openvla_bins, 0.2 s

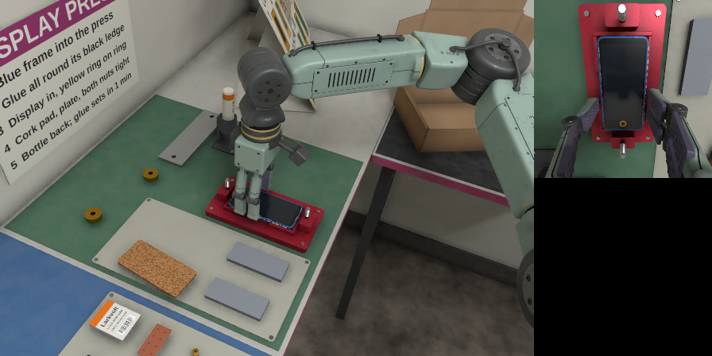R -19 31 864, -6 72 69, -41 61 -68, 65. Base. Camera 661, 6 -72 -69

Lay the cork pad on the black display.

128 128 128 128 128 128 150 128 128 128
